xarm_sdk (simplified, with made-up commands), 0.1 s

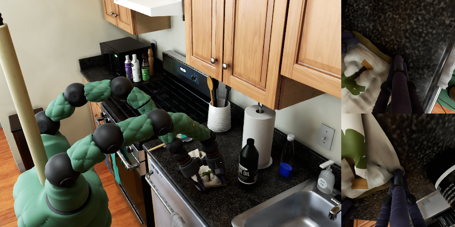R 706 -198 15, 19 -28 -94, 98 9 17, 3. L 596 -189 19, 32 -42 -85, -71 -70 8, 4. Camera -7 -1103 1027, 39 78 -49, 88 -48 -5
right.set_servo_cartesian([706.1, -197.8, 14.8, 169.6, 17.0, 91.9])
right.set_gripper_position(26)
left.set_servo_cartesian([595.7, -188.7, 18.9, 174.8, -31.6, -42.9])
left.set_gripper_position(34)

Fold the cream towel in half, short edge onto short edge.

right.set_servo_cartesian([705.6, -198.0, 12.3, 169.7, 17.0, 92.0])
right.set_gripper_position(0)
left.set_servo_cartesian([595.2, -188.9, 18.5, 174.8, -31.6, -42.9])
left.set_gripper_position(0)
